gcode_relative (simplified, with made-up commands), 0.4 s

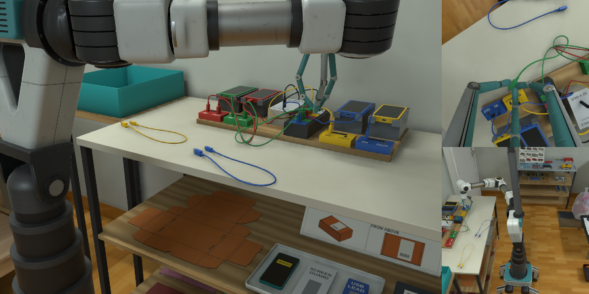R 568 -369 135, -4 2 -100, 84 54 -2, 6, tips 0 -16 199, 3 4 198, -7 3 197. Base. Camera -380 -700 403, 78 51 -36, 55 -84 0

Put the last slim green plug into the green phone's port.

G91 G1 X41.7 Y72.7 Z2.4 A-0.2 B-1.6 C30.8 S0.0
M100 (index) 1.1 -0.3 0.9
M100 (middle) -1.2 -0.4 0.8
